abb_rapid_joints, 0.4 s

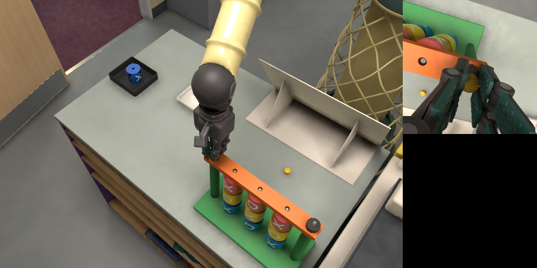R joints 114 14 18 57 -25 -61 19, 981 -285 285, 0 0 -100, -18 -98 0, 15. Torso joints 819. Camera 1402 -38 1045, -48 -32 -82, -52 85 -3
MoveAbsJ [114.2,13.6,18.0,57.2,-25.0,-60.6,18.6], vmax, fine, tool0;
g_MoveTo 15.5;
Set_torso [818.7];

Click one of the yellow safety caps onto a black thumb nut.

MoveAbsJ [113.7,13.5,17.9,57.2,-25.0,-60.1,18.6], vmax, fine, tool0;
g_MoveTo 0.0;
